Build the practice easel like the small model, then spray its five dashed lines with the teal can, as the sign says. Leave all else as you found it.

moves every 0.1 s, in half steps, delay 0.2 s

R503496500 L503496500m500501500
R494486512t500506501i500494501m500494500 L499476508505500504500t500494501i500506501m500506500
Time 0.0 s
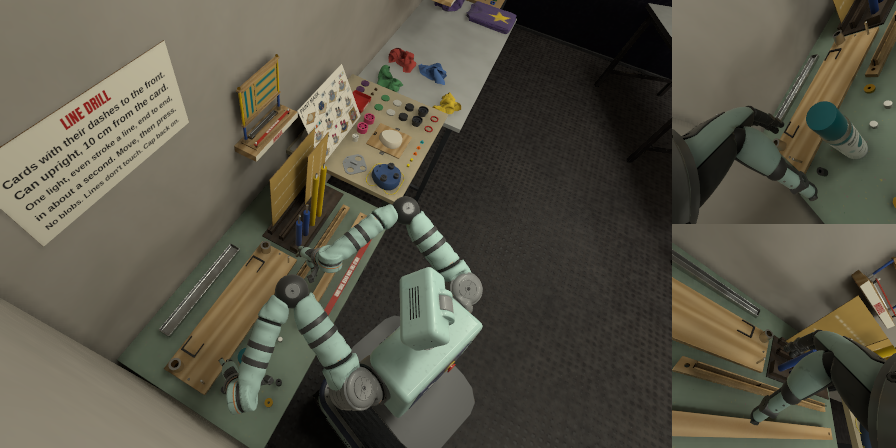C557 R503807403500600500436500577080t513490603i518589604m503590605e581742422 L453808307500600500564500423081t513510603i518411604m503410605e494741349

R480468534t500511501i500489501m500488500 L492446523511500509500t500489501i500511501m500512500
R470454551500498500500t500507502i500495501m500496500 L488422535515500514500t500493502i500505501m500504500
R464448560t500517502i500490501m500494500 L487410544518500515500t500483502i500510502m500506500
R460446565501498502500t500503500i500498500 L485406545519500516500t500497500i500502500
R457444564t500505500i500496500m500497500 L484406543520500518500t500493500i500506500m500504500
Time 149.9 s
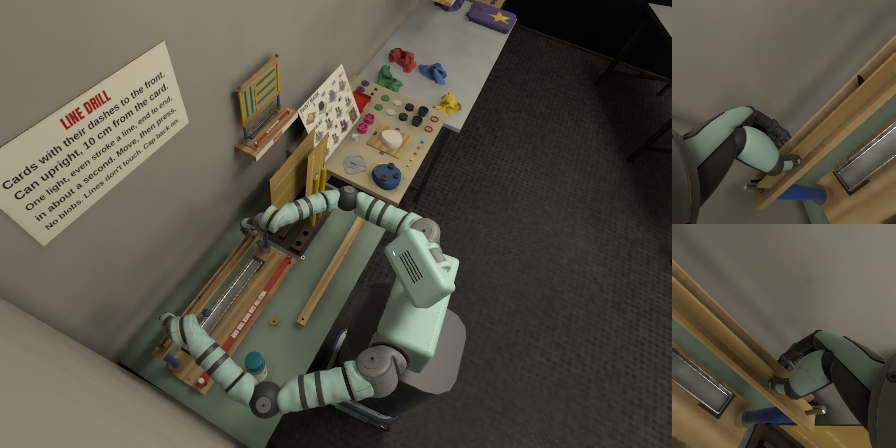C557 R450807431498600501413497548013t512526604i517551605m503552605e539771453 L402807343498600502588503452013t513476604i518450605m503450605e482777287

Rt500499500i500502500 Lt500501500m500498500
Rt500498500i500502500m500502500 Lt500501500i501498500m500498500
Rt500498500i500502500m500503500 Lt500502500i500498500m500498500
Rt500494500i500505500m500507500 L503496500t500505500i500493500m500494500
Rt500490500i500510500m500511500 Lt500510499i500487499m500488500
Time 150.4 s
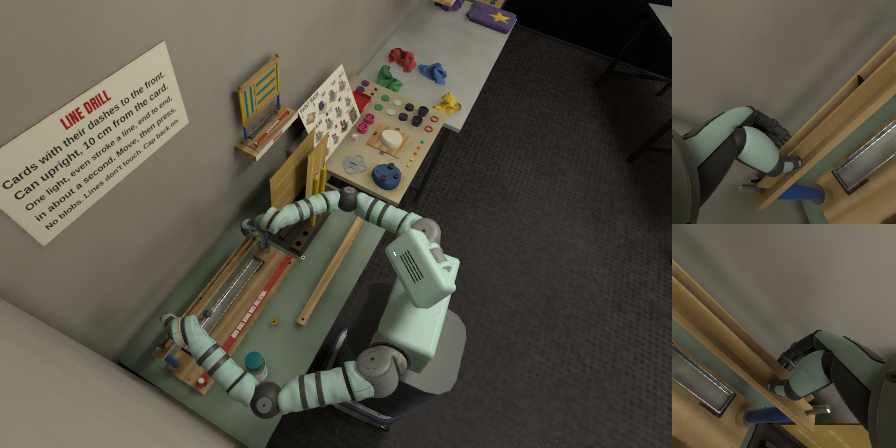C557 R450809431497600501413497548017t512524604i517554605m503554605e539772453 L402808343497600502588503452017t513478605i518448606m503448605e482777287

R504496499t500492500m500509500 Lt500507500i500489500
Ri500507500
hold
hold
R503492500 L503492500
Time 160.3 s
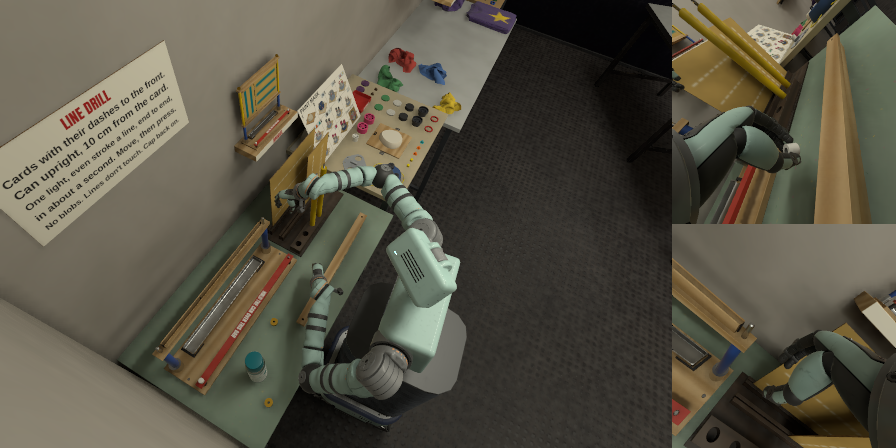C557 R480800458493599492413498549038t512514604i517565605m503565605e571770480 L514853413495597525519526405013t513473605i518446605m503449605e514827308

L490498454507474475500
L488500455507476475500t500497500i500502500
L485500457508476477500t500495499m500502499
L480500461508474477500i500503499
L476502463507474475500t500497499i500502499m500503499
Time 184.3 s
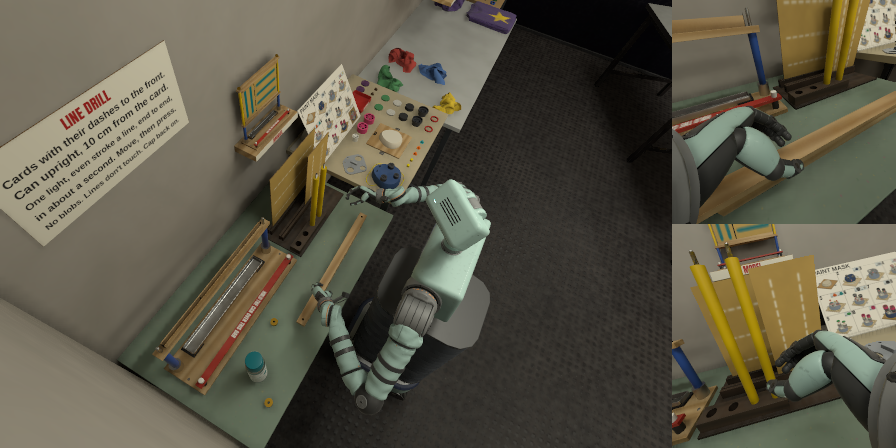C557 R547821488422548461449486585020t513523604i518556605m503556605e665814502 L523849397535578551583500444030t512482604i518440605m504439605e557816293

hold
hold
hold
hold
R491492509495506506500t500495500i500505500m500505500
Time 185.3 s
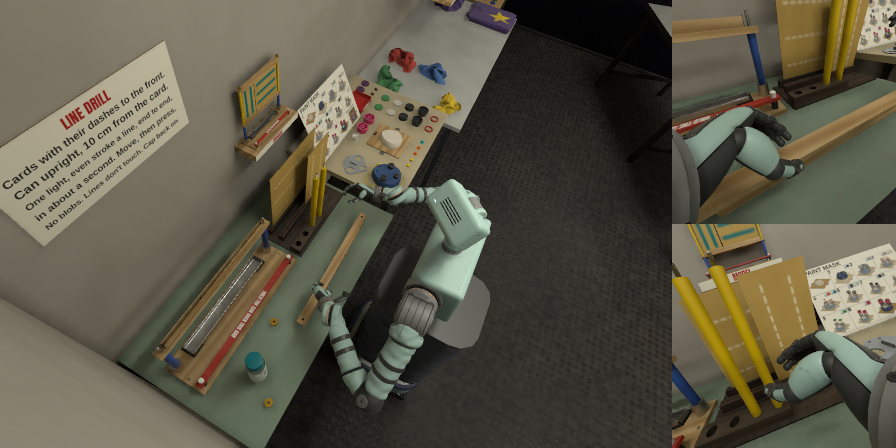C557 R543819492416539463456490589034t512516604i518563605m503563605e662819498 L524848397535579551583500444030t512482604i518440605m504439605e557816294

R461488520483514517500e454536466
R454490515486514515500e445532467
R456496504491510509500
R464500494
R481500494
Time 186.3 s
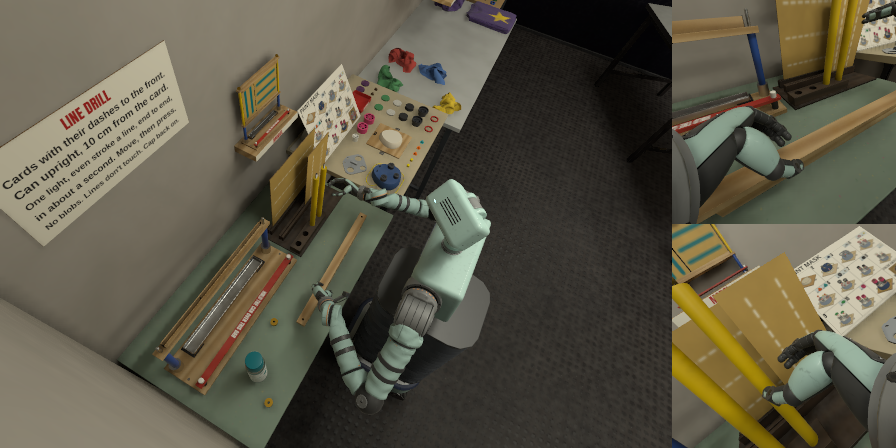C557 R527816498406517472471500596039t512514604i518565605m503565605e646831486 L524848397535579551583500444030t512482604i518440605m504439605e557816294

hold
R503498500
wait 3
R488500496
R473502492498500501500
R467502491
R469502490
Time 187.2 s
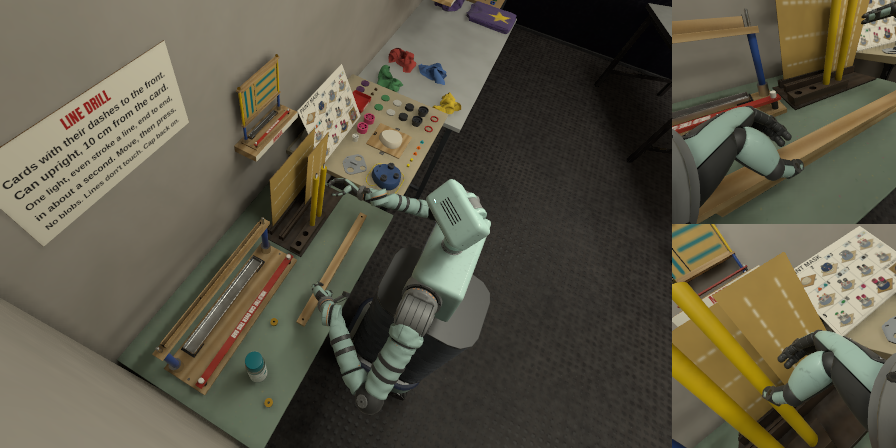C557 R526817497406518472471500596039t512514604i518565605m503565605e644831486 L524848397535579551583500444030t512482604i518440605m504439605e557816294

R473502490
R477502492
R487498495
hold
hold
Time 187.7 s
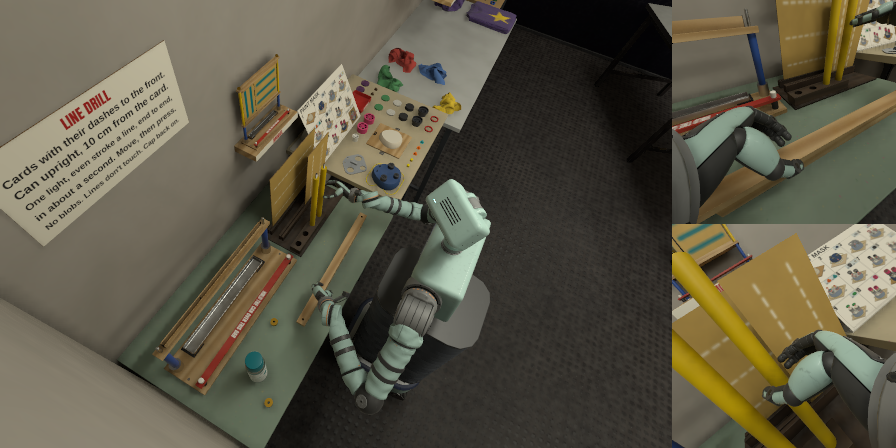C557 R517818495406517472471500596039t512514604i518565605m503565605e636832483 L524848397535579551583500444030t512482604i518440605m504439605e557816294

Rt500503500i500497500m500497500
Rt500505500i500495500m500495500
Rt500505500i500495500
Rt500504500i500495500m500495500
Rt500504500i500495500m500495500
Rt500504500i500495500m500495500
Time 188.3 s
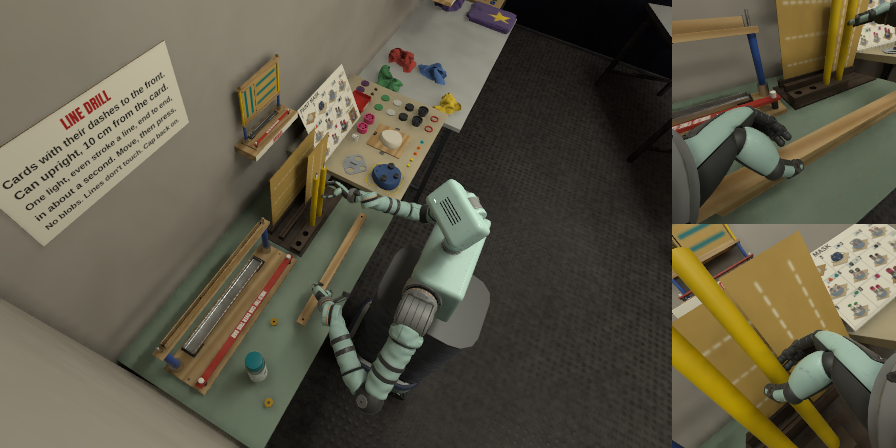C557 R517818495406517472471500596030t513518604i518560605m503561605e635833483 L524848397535579551583500444030t512482604i518440605m504439605e557816294

Ri500495500m500495500
Rt500504500i500495500m500495500
Rt500499500m500497500
Rt501507499i500496499m500499499
Rt501514496i500492497m500497498
Rt502521494i499490496m500496498
Rt502519494i499489496m500495498
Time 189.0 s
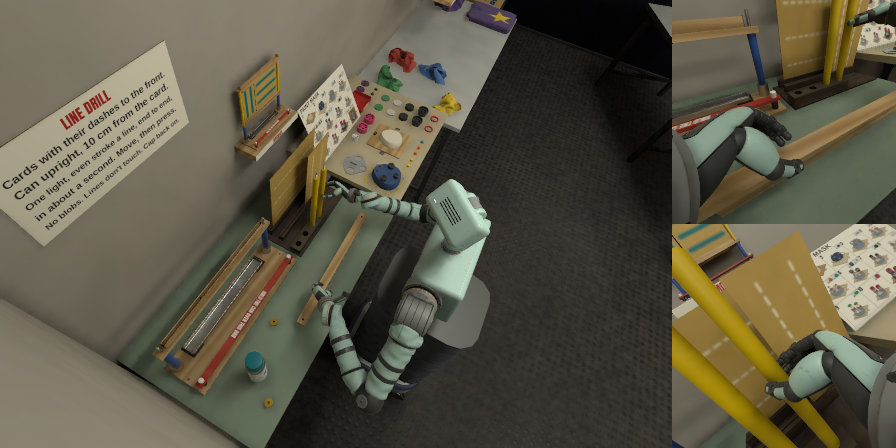C557 R517818495406517472471500596021t513521605i518553606m503554605e635832483 L524848397535579551583500444030t512482604i518440605m504439605e557816294

Rt502519494i499488496m500493498
Ri500487496
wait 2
R502474499e493494515 L491480533509496496500t500503500i500496500m500497500
R502450499e487488524 L481464564520490491500t500504500i500495500m500496500
R501440502e483484524 L476456580525486490500
R501434502500502500500e479484522 L476454585525486490500
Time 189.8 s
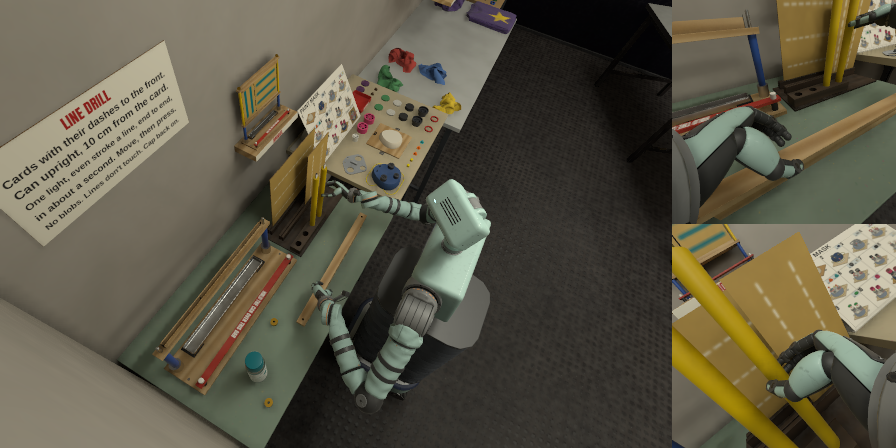C557 R517816495406517472471500596018t512523604i518553605m503554605e635832484 L523847400535577554584500445031t512483604i518439605m504439605e556817296

R503428505 L476454585526486489500
R502426510500504500500 L476454585529486489500
R497424524500512500500 L475454583528486490500
R495422538500518500500e448482509 L475454583526486489500
R495430538501518502500e452480509 L475454586528486488500
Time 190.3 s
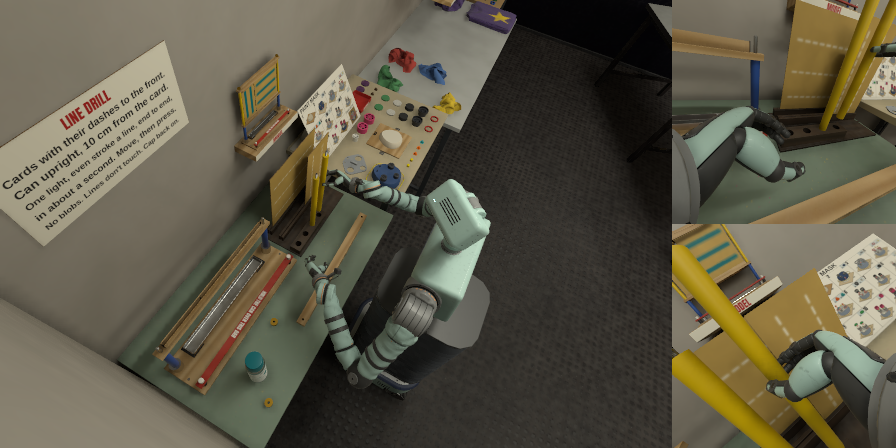C557 R517799496405518473473501596018t512523604i518553605m503554605e629828490 L516835424534557575590503457038t512486604i518435605m504435605e553829316

R496446529501514502500e462484505 L475454586529484489500
R499468516500508500500e477490502 L476454585528484490500
Re491496501 L478454584525486490500e502504594
L482462583523488491500e485492576
L489472578519488492500e478484562
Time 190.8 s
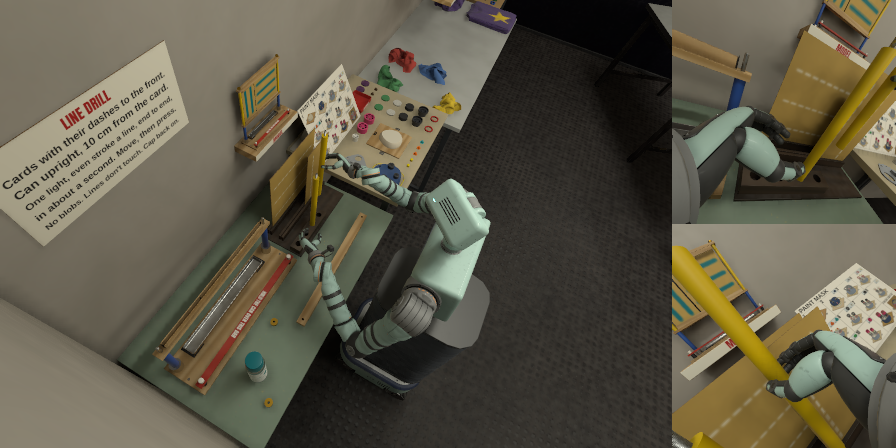C557 R515784505403518486486500599018t512523604i518553605m503554605e618823492 L508822449529532590595502469038t512486604i518435605m504435605e554835342

L498486563511492495500e483484549
L505496545504496499500e489488537
L506498525
hold
hold
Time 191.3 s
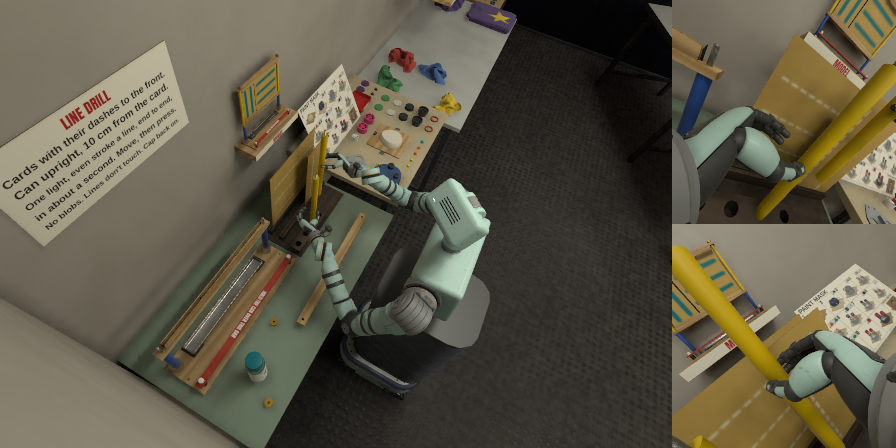C557 R515784505403518486486500599018t512523604i518553605m503554605e618823492 L506816468523517596597500476038t512486604i518435605m504435605e549832358

hold
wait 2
L502498496
R502494496 L501498494
hold
hold
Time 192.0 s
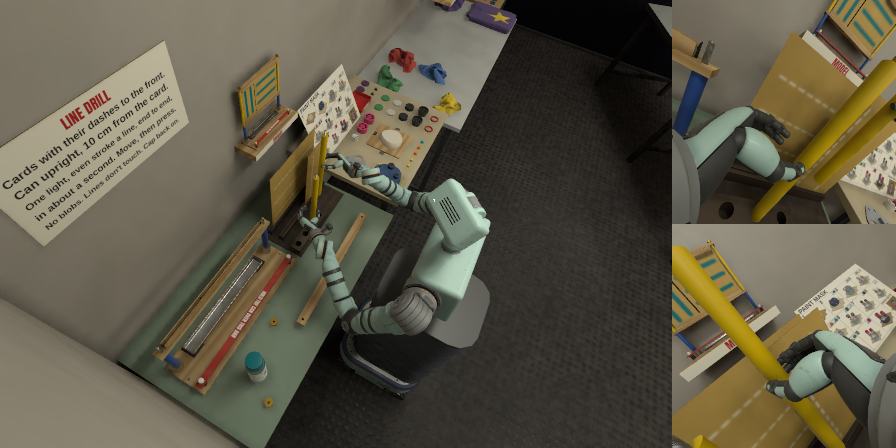C557 R515784505403518486486500599018t512523604i518553605m503554605e618823492 L506816469523518596597500477038t512486604i518435605m504435605e550832359

hold
L505498514
L508502529
L509502533
L510502532
L510502528
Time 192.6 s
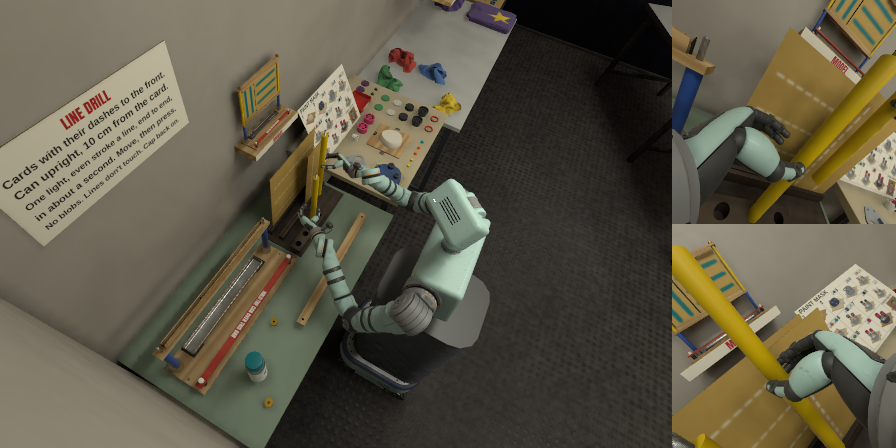C557 R515784505403518486486500599018t512523604i518553605m503554605e618823492 L506817472523518596597500477038t512486604i518435605m504435605e550831361

L507500524
L505500514
hold
hold
Lt500497500i500502500m500502500
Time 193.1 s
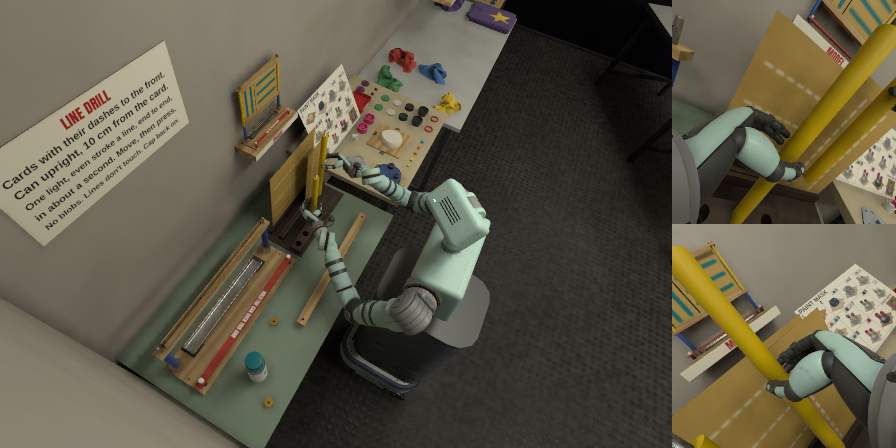C557 R515784505403518486486500599018t512523604i518553605m503554605e618823492 L508818480523518596597500477038t512486604i518435605m504435605e552830368

Lt500495500i500505500m500505500
hold
L502496499t500496500i500504500m500505500
Lt500497500i500504500m500505500
Rt504519494m501493497 Lt500497500i500504500
Lt500497500i500504500m500504500
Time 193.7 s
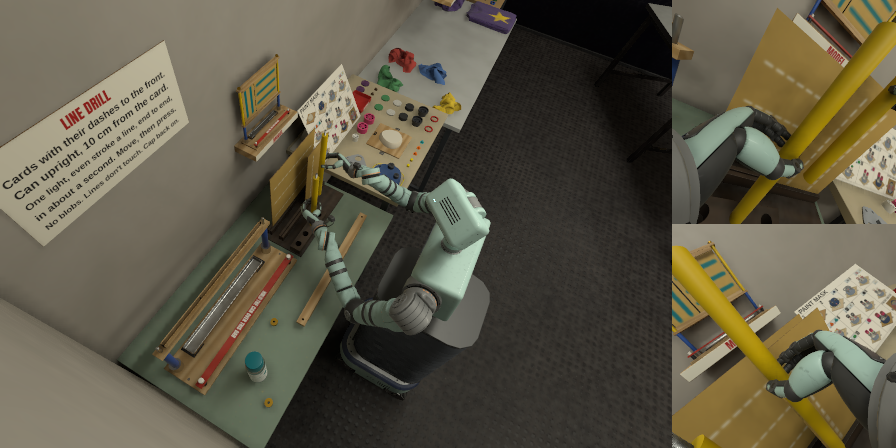C557 R515784505403518486486500599018t512523604i518553605m503554605e618823492 L508818480523518596597500477028t513481604i518440605m504441605e552830368

Lt500497500i500504500m500505500
Lt500497500i500504500
Lt500501500i500504500m500499500
hold
Lt501493499i500503499m500503499
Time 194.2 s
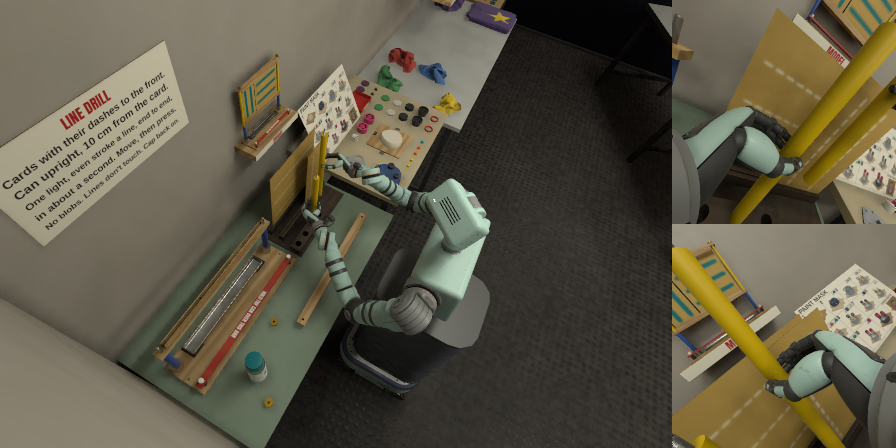C557 R515784505403518486486500599018t513522604i518553605m504554605e618823492 L508818480523518596597500477021t513479604i518445605m504445606e552830368

Lt501484496i499507497m500506498
Lt502479493i499510496m500508497
Lt502481494
Li500511497m500507498
hold
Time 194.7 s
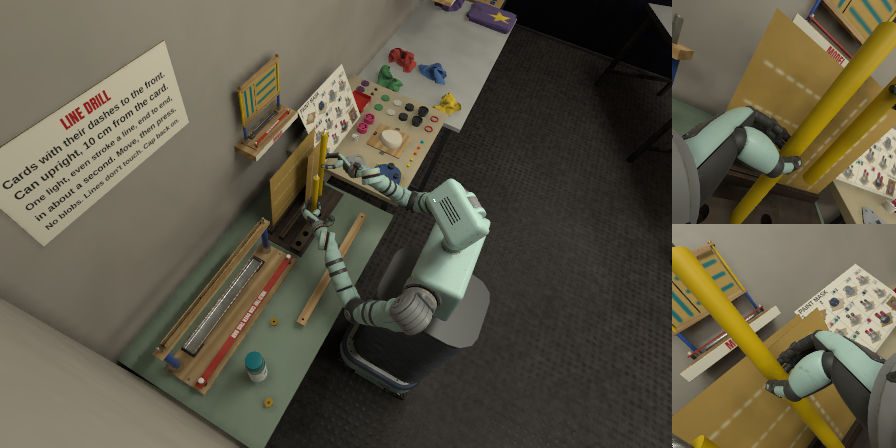C557 R515784505403518486486500599018t513522604i518553605m504554605e618823492 L508818480523518596597500477018t513477604i517446605m503446605e552830368

hold
hold
R493468490 L502468496
R483438483500498500500 L502442496e476488504
R474416477500496500500 L500428497e458480500
R467404470500496500500 L498422494e450474498
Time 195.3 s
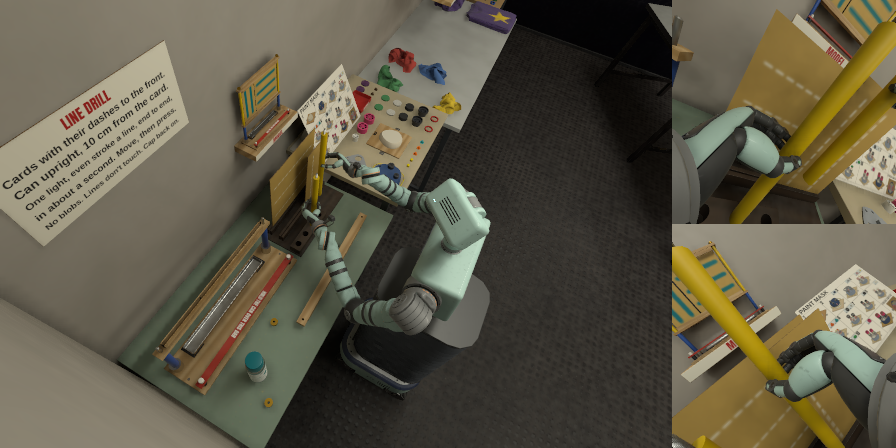C557 R514781505403518486486500599018t513522604i518553605m504554605e616823492 L508816480523518596597500477018t513477604i518446605m503446605e552830369

R461402461500494500500 L487424475503494500500e445472485
R456406455500494500500 L473428455503488500500e453478474
R451416447500492500500 L461434437500482500500e471488476
R445430439500490500500 L453438426500478500500e485496479
R439450430501488502500 L451442422500478500500e489498481
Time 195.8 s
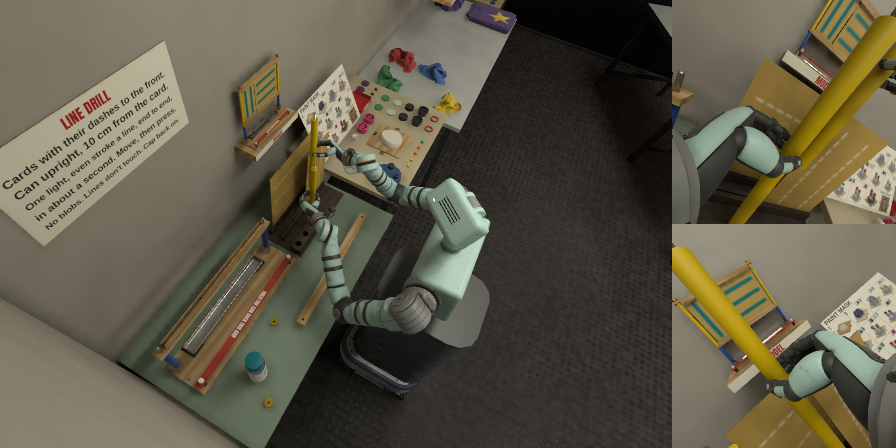C557 R504758496403518482481501598018t513522604i518553605m504554605e594809491 L505797475518517597598500482018t512477604i518446605m503446605e540824366

R434468424501488502500 L449444423500478500500e487496482
R433484422500488500500 L448448422501476502500e486494483
R431496419498486501500e465466471 L447452420501476502500e486494483
R429500420498486501500e471456486 L447454420500476500500e486492483
R431498422500486500500e470450485 L447456420500474500500e484490484
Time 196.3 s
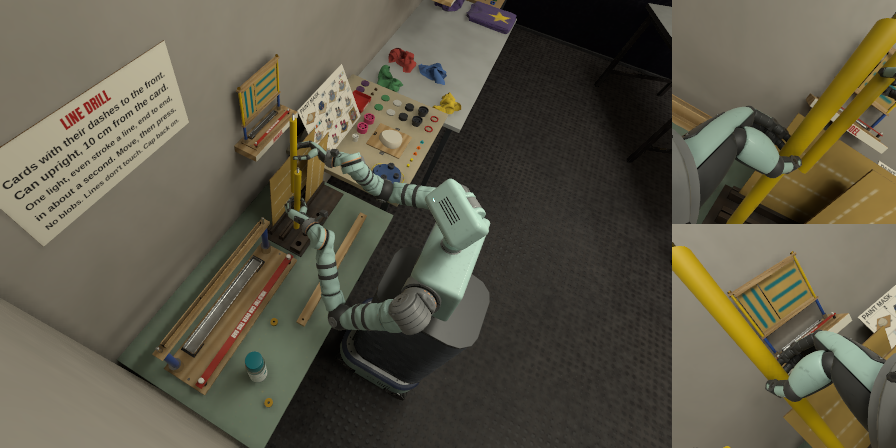C557 R486746477406518471471501596018t513522604i518553605m504554605e578796483 L490782455497517598600500503018t512477604i518446605m503446605e536823360

R432490423501486502500e467450470 L445458419500474500500e482488485
R434486427502486503500e467450460 L444460420500474500500e482488485
R446498440501488502500e476464466 L444460420500474500500e482486485
R463514458500492503500e486482473 L445462419500474500500e480484485
R483524480e496502488 L447464420500474500500e480484485
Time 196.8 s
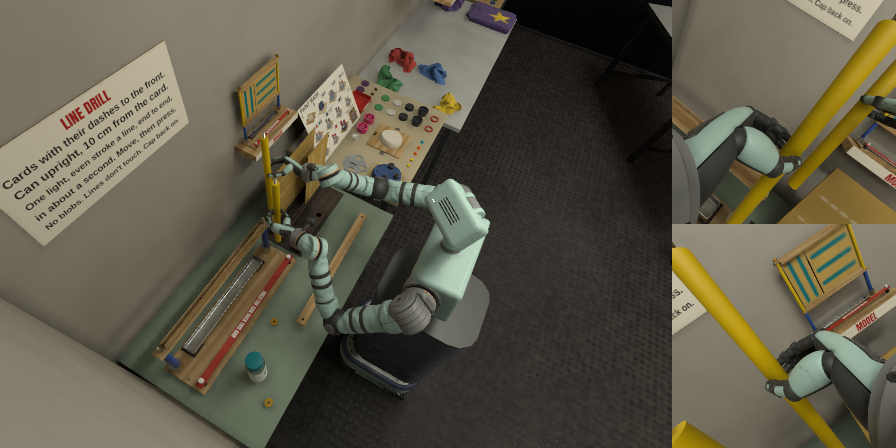C557 R466745455410518460459500591018t514522604i518553605m504554605e569782475 L473771432475517595597500526018t512477604i518446605m503446605e532820355

R498526497t501519494i498487495 L447464420500474500500e480482485
R505514504 L445464421500474500500e478480486
L445464421500472500500e477478484
L445466419501472502500
R504496499t503519494i500488496 L445466419501474502500
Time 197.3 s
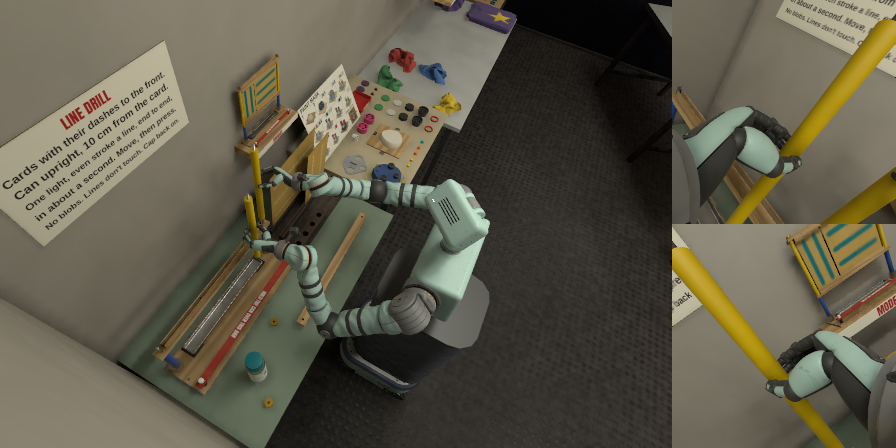C557 R460750449412516456456500590018t513522604i517553605m504554605e568782472 L456762409453518586588499548018t512477604i518446605m503446605e526816350

L445466419498474501500
L445468421498472501500e476468483
L445470421500472500500e476466480
L444468420500474500500e476464483
L444470420500474500500e477464484
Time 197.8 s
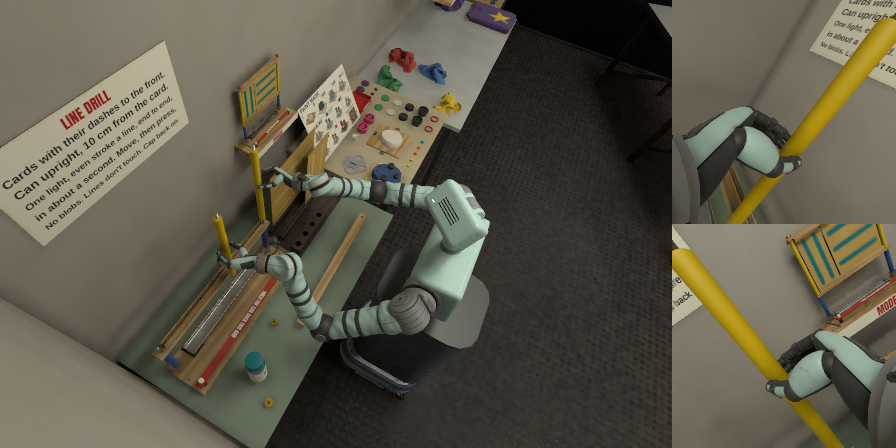C557 R460751449412517456456500590018t513522604i517553605m504554605e568782472 L439754386433517572573500568018t512477604i518446605m503446605e520808346

L444472420500472500500m501508497e479462483
L444474420500472500500e479460483
L444474420498474501500e480456485
L444476420498474501500e481454487
L443480418500474500500e481450487
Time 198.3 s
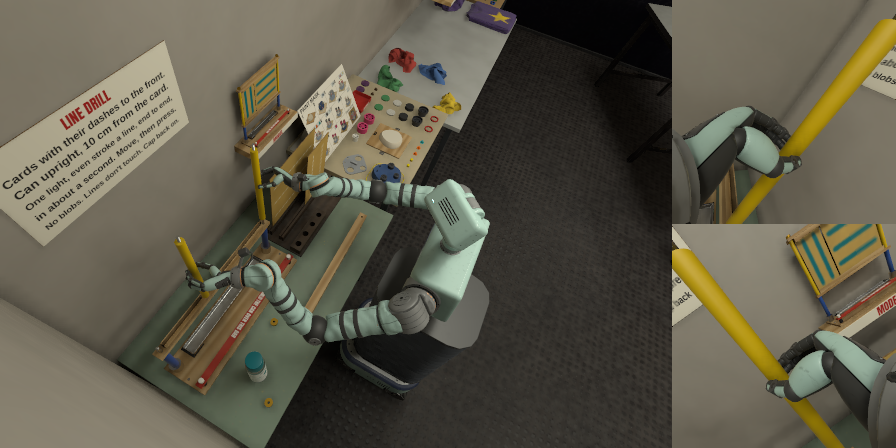C557 R460751449412517456456500590018t513522604i517553605m504554605e568782472 L422748363417518553554499584018t512477604i518446605m504446605e514798340

L443488418500472500500e482450488
L443490418498472501500e483444490
L443494418498472501500e484436494
L446498423500474500500e484430501
L458512439500480500500
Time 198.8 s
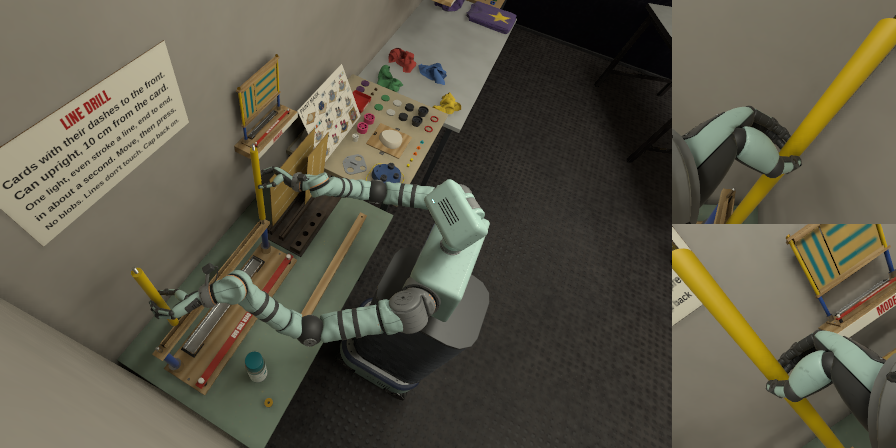C557 R460751449412517456456500590018t513522604i517553605m504554605e568782472 L404744339407518531531499595018t512477604i518446605m504446605e509784336

L473526458498486501500
L488530479498492501500
L499526496
L507514503
hold
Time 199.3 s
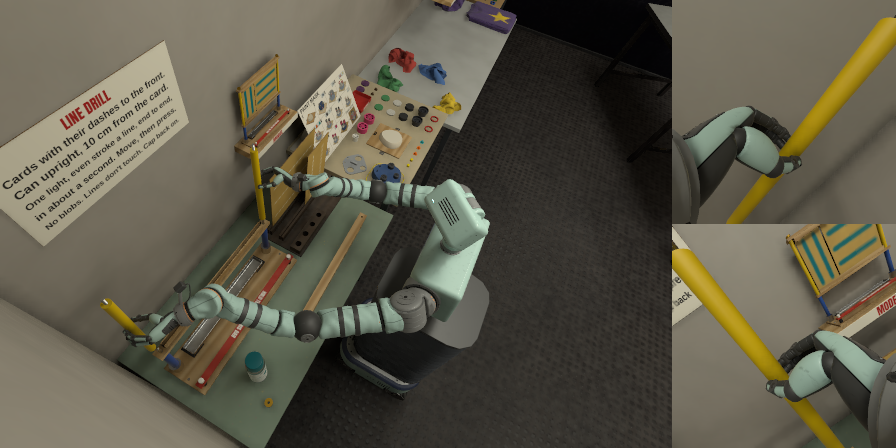C557 R460751449412517456456500590018t513522604i517553605m504554605e568782472 L393749324403518515515500599018t512477604i518446605m504446605e506774336

L507494503
hold
hold
Rt501519494m500494498
R506496501 L507494503
